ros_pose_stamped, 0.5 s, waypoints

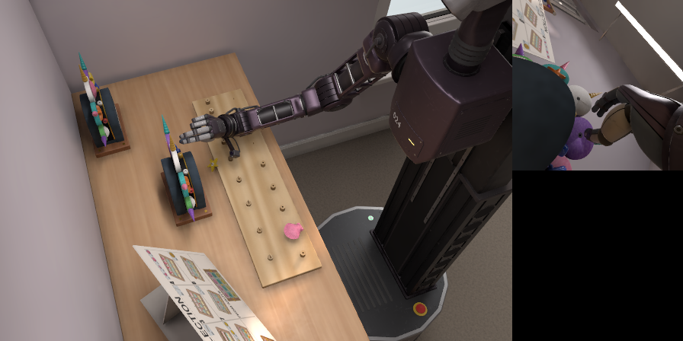R 549 -270 178, 100 0 3, -3 51 86, 28, tips 12 19 104, 20 60 105, 6 60 105, -8 34 55, -18 33 50. Base. Camera 640 503 1215, -19 -51 -84, -94 34 0
pose: {position: {x: 0.5491, y: -0.2701, z: 0.1779}, orientation: {x: 0.346, y: 0.605, z: 0.358, w: 0.622}}
gripper: {position: 0.0284}
thumb: {thumb_x: 0.0124, thumb_y: 0.0190, thumb_z: 0.1043}
index: {index_x: 0.0196, index_y: 0.0601, index_z: 0.1053}
middle: {middle_x: 0.0055, middle_y: 0.0598, middle_z: 0.1050}
ring: {ring_x: -0.0080, ring_y: 0.0342, ring_z: 0.0548}
little: {little_x: -0.0182, little_y: 0.0329, little_z: 0.0496}
base: {forward: 0.0000, left: 0.0000, turn_left: 0.000}

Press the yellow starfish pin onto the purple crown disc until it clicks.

pose: {position: {x: 0.5414, y: -0.2695, z: 0.1788}, orientation: {x: 0.345, y: 0.604, z: 0.358, w: 0.622}}
gripper: {position: 0.0293}
thumb: {thumb_x: 0.0125, thumb_y: 0.0191, thumb_z: 0.1045}
index: {index_x: 0.0200, index_y: 0.0602, index_z: 0.1052}
middle: {middle_x: 0.0055, middle_y: 0.0602, middle_z: 0.1053}
ring: {ring_x: -0.0080, ring_y: 0.0343, ring_z: 0.0545}
little: {little_x: -0.0179, little_y: 0.0327, little_z: 0.0492}
base: {forward: -0.0001, left: -0.0002, turn_left: 0.000}
